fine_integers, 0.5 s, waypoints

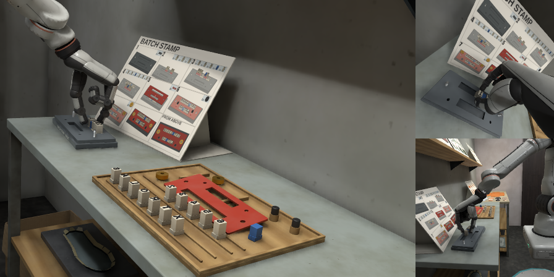R 524 153 51, 0 -1 -100, 99 -10 0, 8, tips 29 44 177, 30 89 178, 7 58 91, -14 54 83, -30 53 77. Base. Camera 15 -1037 388, 58 76 -27, 81 -58 12
52399,15250,5113,23260,21007,-101,840,2913,4372,17708,2987,8929,17792,734,5754,9081,-1363,5352,8325,-3020,5327,7747,0,0,0

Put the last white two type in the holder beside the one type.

51731,5581,9288,23066,21183,-23,886,2892,4380,17712,2983,8921,17793,735,5761,9081,-1366,5358,8313,-2934,5317,7817,6,1,2
